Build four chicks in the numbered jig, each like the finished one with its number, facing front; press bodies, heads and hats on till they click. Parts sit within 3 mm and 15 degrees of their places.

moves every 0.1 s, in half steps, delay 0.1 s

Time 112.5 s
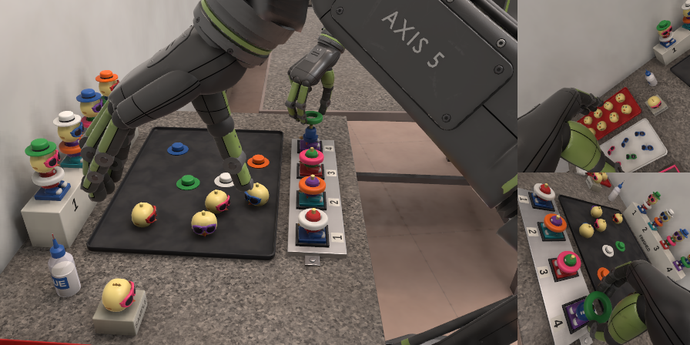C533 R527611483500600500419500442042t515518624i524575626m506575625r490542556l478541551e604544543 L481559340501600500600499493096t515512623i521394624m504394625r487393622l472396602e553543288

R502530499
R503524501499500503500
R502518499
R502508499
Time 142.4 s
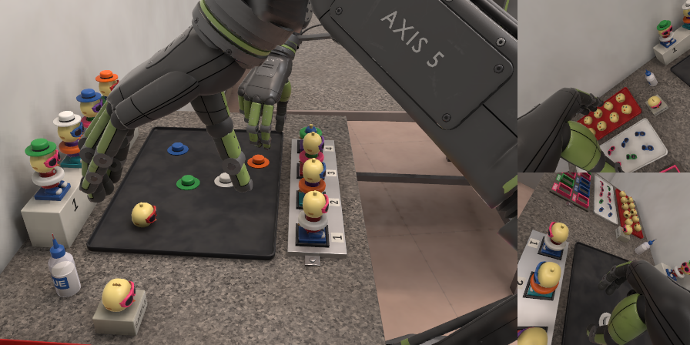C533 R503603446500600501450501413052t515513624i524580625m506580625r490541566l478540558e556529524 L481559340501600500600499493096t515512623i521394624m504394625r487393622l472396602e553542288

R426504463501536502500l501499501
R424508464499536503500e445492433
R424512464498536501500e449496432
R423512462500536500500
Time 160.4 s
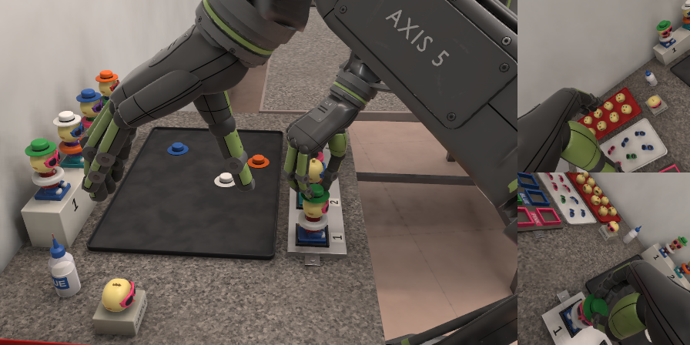C533 R521605408500600497410498457017t515529624i524562625m506562625r490542556l478542551e533538494 L481559340501600500600499493096t515512623i521394624m504394625r487393622l472396602e553542288

R504500503
R504496503
R504492503
hold
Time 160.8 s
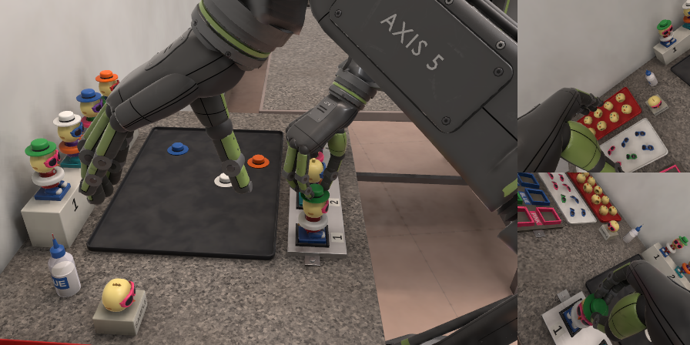C533 R521605408500600497410499457017t515529624i524562625m506562625r490542556l478542551e533537494 L481559340501600500600499493096t515512623i521394624m504394625r487393622l472396602e553542288

R503492501
hold
hold
hold
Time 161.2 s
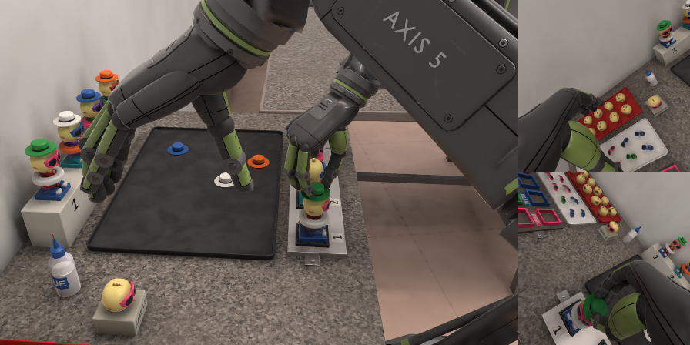C533 R521604408500600497410499457017t515529624i524562625m506562625r490542556l478542551e533537494 L481559340501600500600499493096t515512623i521394624m504394625r487393622l472396602e553542288

hold
hold
hold
R503502501
R503504501t501511497i499495498m500495498r500501500
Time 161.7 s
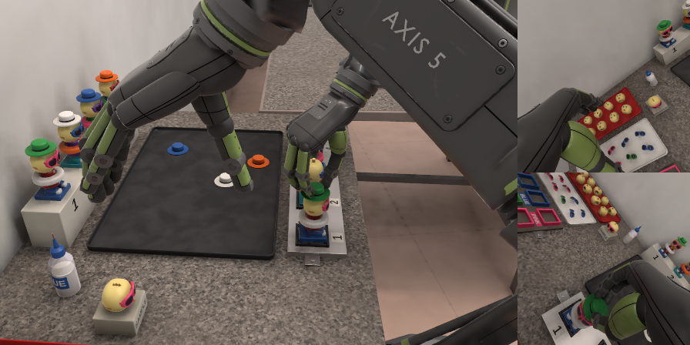C533 R521604408500600497410499457017t515529624i524562625m506562625r490542556l478542551e533537494 L481559340501600500600499493096t515512623i521394624m504394625r487393622l472396602e553542288

R501504502t500504499i500498499m500498499
Rt500499500i500501500m500501500r500499500
Rt500497500i500503500m500503500r500499500
Rt500495500i500505500m500505500
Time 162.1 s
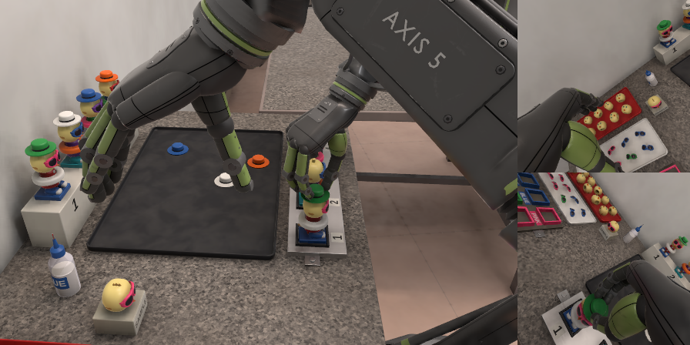C533 R521605408500600497410499457020t515528624i524563625m506563625r490542556l478542551e533538494 L481559340501600500600499493096t515512623i521394624m504394625r487393622l472396602e553542288

R503496501t500493500i500509500m500509500r500499504l500499504
R502492504t500496500i500506500m500507500l500499503
R493478512500502500500t500499500m500504500r500499507l501498506
R481466525500504500500l500499503
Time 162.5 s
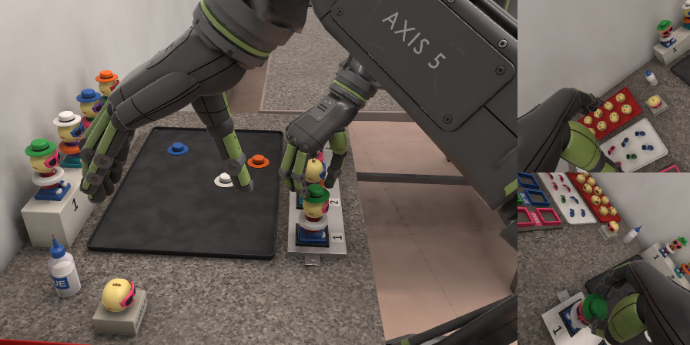C533 R521604408500600497410499457033t515522624i524571625m506571625r490541560l478541554e533537494 L481559340501600500600499493096t515512623i521394624m504394625r487393622l472396602e553542288

R463474547500508500500r500500504l500500503e523474542
R446490567502510499500r500500502l500500502
R438504575502512499500r500500502
R438512575501512502500
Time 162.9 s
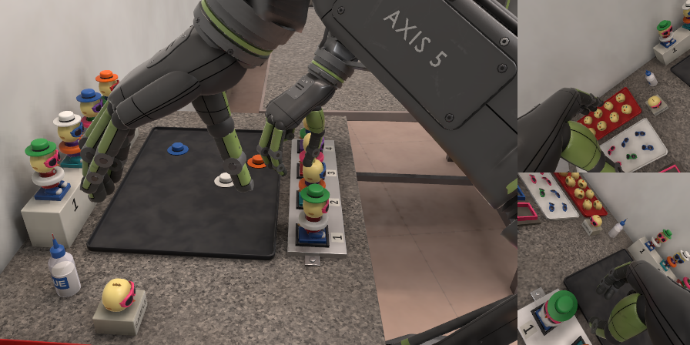C533 R511600419500600498407500463033t515523624i524571625m506571625r490540565l478540558e537533502 L481559340501600500600499493096t515512623i521394624m504394625r487393622l472396602e553542288

R440518574501512502500l500500501
R439524572502512499500e525508537
R441530571502512499500e520510528
R444534567501512502500e517514521
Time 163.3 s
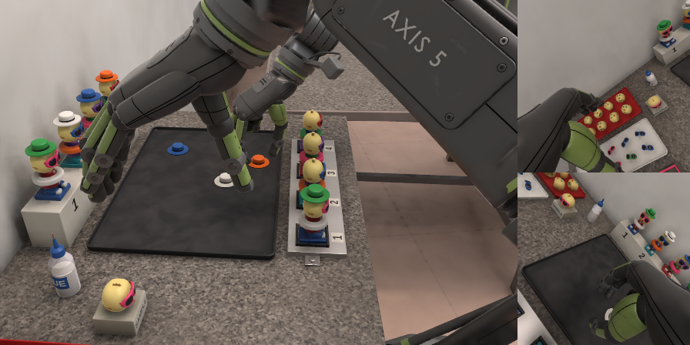C533 R498605435501600499404500471033t515523624i524571625m506571625r490540566l478540559e543535512 L481559340501600500600499493096t515512623i521394624m504394625r487393622l472396602e553542288

R448544566501512502500l501499501
R450546562503512501500
R458544551503508501500
R470542539500506500500
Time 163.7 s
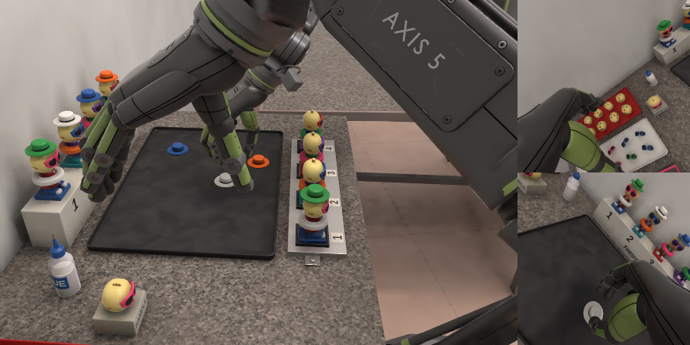C533 R486615449500600500402500480033t515523624i524571625m506571625r490540566l479539560e546539516 L481559340501600500600499493096t515512623i521394624m504394625r487393622l472396602e553543288

R484524521
hold
hold
R503498501
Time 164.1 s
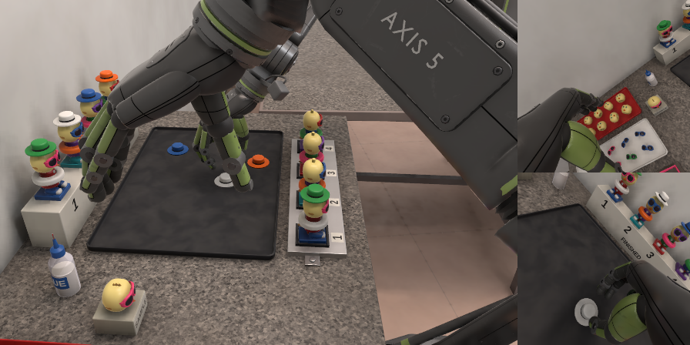C533 R483619452501600500402501481033t515523624i524571625m506571625r490540566l479539560e547543516 L481559340501600500600499493096t515512623i521394624m504394625r487393622l472396602e553543288

R503502501
R503518501
R503534501
R503536501
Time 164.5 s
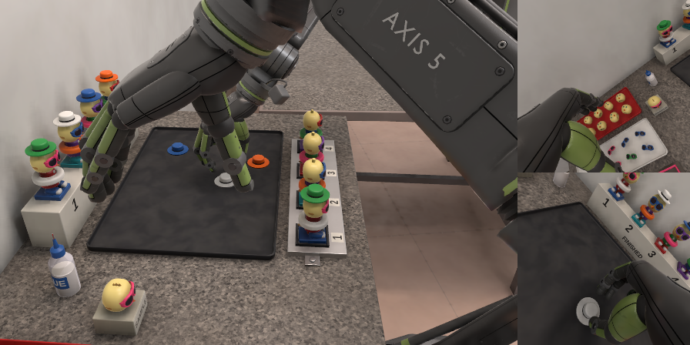C533 R483622452501600500402501481033t515523624i524571625m506571625r490540566l479539560e546544516 L481559340501600500600499493096t515512623i521394624m504394625r487393622l472396602e553543288

R502528499t500504500i500496500m500496500
R502514499
R503506501i500496500m500496500e495498494
Rt500503500i500496500m500496500e495494494
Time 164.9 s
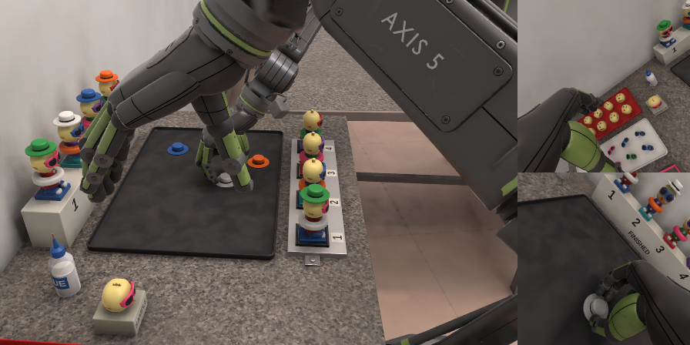C533 R483628452501600500402501481026t515526624i524568625m506568625r490540566l479539560e546548515 L481559340501600500600499493096t515512623i521394624m504394625r487393622l472396602e553543288

Rt500503500i500496500m500496500
Ri500496500m500496500
Rt500503500i500495500m500496500
Rt499498500i499500500m500498500
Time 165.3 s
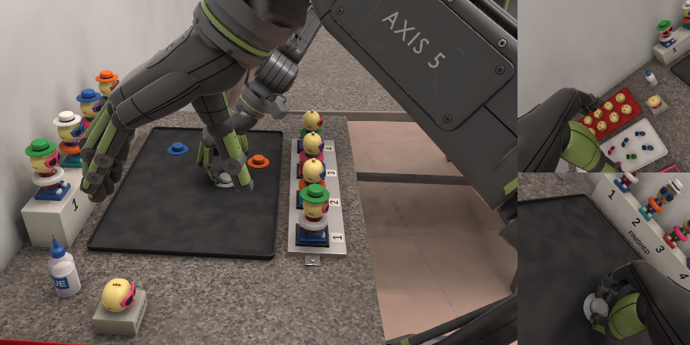C533 R483628452500600500402500482020t516528624i524564625m506564625r490540566l479539560e545547515 L481559340501600500600499493096t515512623i521394624m504394625r487393622l472396602e553542288

R503494501t500504499i499499499m500499499l500500499
R503474501t501511497i499497498m500497498r500500497l500500498
R506448499t501515496i499494498m500495498l501500497
R515428495500498500500r500500497
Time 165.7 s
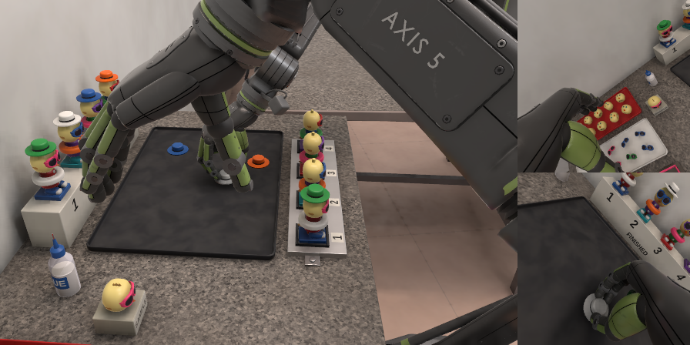C533 R483624452500600500402500481018t516529624i524563625m506563625r490540564l479539558e546546515 L481559340501600500600499493096t515512623i521394624m504394625r487393622l472396602e553542288

R524418490500496500500i499493498r500500497l501501497
R539420483500494500500m500494498r500500497
R551426477500490500500l500500498e513460509
R564440471500488500500r500500497l500500498e513462509
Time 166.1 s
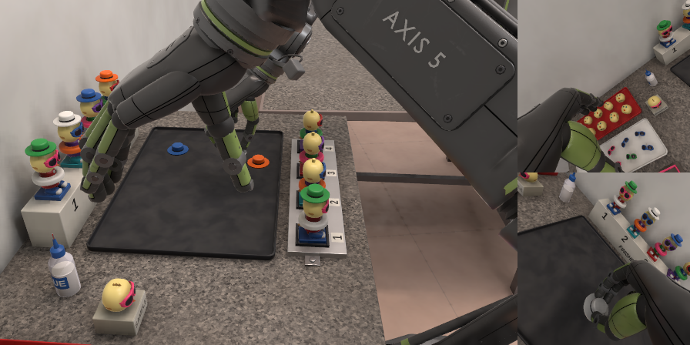C533 R489608449500600500402500478017t515530624i524563625m507563625r490540561l479540555e549538518 L481559340501600500600499493096t515512623i521394624m504394625r487393622l472396602e553542288

R572454469500486500500e512472507
R579468466499486498500r500501497l500501498e509482505
R582476462499486498500
R584486461500484500500
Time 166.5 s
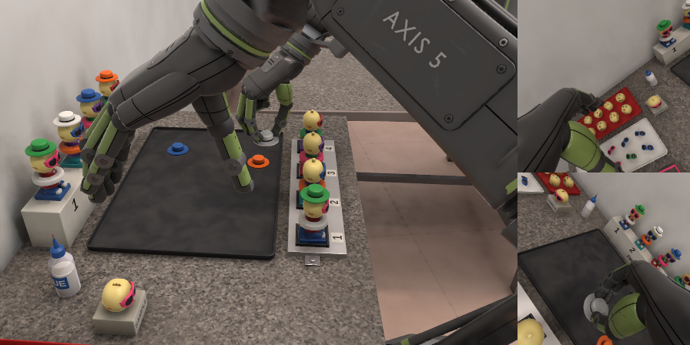C533 R505599442500600500405500468017t515530624i524563625m507563625r491541558l479540553e552531521 L481559340501600500600499493096t515512623i521394624m504394625r487393622l472396602e553542288

R582494462500484500500r499501499l500501499
R573500467499488498500
R557502476499490498500e490498489
R532502489t501512497r500501499l500501499
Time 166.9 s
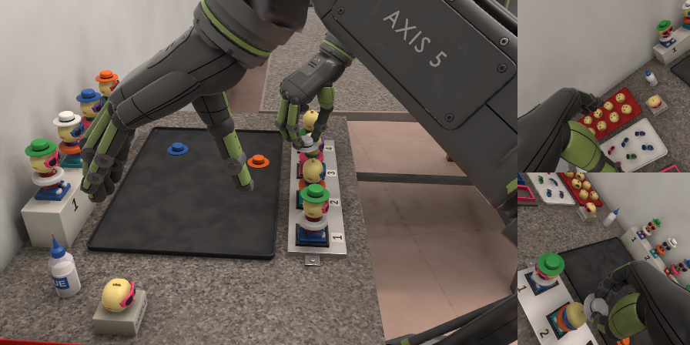C533 R521598434500600500409500459017t515530624i524563625m507563625r490542557l478541552e550532519 L481559340501600500600499493096t515512623i521394624m504394625r487393622l472396602e553542288

R512500497
hold
hold
R501508502499500503500
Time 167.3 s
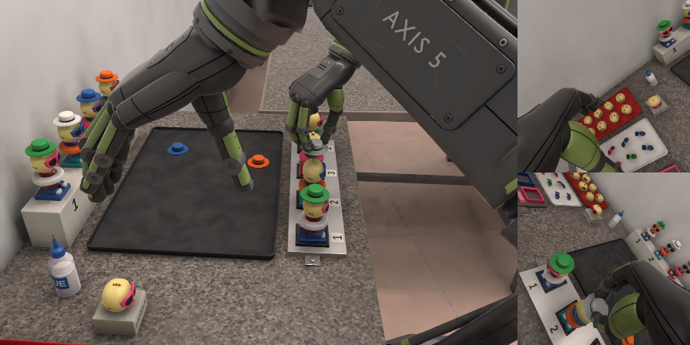C533 R523598433500600500410500457017t515530624i524563625m507563625r490542556l478542551e550531518 L481559340501600500600499493096t515512623i521394624m504394625r487393622l472396602e553542288

R501518502497500504500
R504520503
R503516501
R503516501
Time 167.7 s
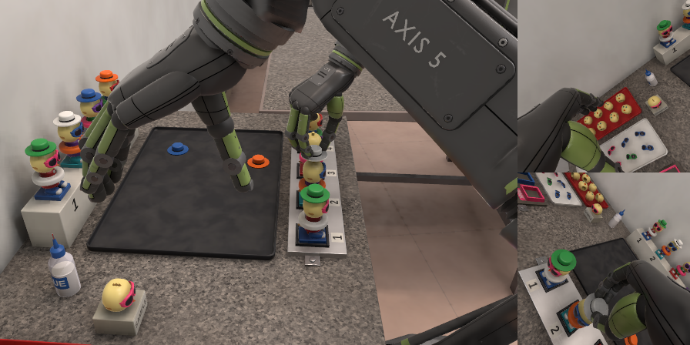C533 R523602433499600499410498457017t515530624i524563625m507563625r490542556l478542551e550534519 L481559340501600500600499493096t515512623i521394624m504394625r487393622l472396602e553542288

R501514502
R501508502
R503502501
hold
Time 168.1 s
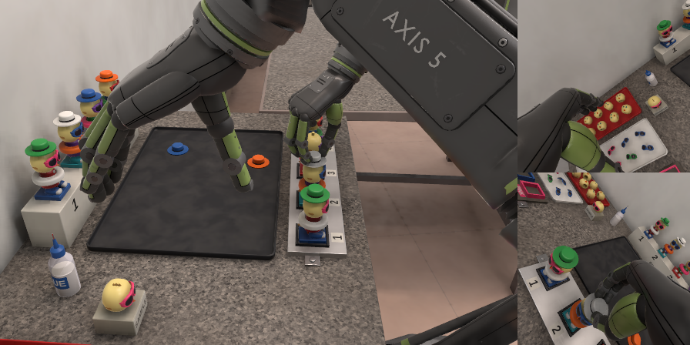C533 R523605433499600499410498457017t515530624i524563625m507563625r490542556l478542551e549536519 L481559340501600500600499493096t515512623i521394624m504394625r487393622l472396602e553542288

hold
R503504501
R503510501
R501514502
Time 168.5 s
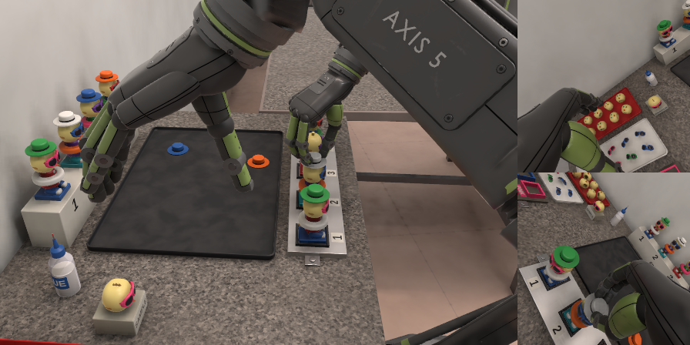C533 R523605433499600499410498457017t515530624i524562625m507563625r490542556l478542551e549537519 L481559340501600500600499493096t515512623i521394624m504394625r487393622l472396602e553542288

R501516502
R501518502500500500500
R501516502
R502508504
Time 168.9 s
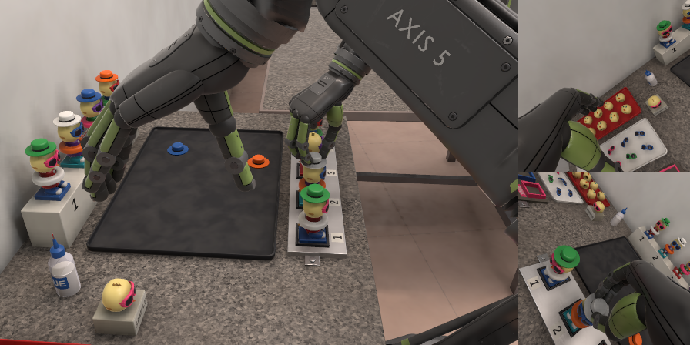C533 R523605433498600498410498457017t515530624i524562625m507563625r490542556l478542551e549537519 L482559340501600500600499493096t515512623i521394624m504394625r487393622l472396602e553542288

R501500502
R501496502
R503492501
hold
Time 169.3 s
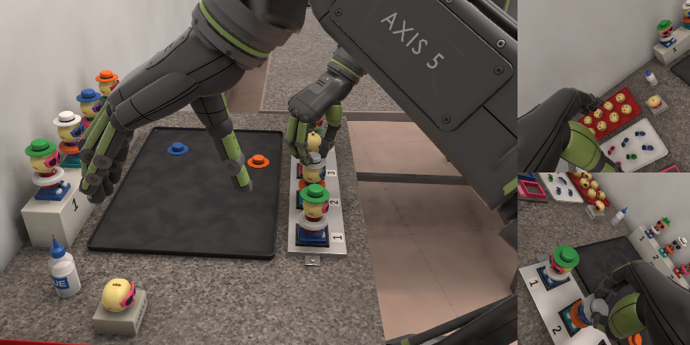C533 R523605433499600499410499457017t515530624i524562625m507563625r490542556l478542551e549537519 L481559340501600500600499493096t515512623i521394624m504394625r487393622l472396602e553542288

R503494501
hold
hold
hold
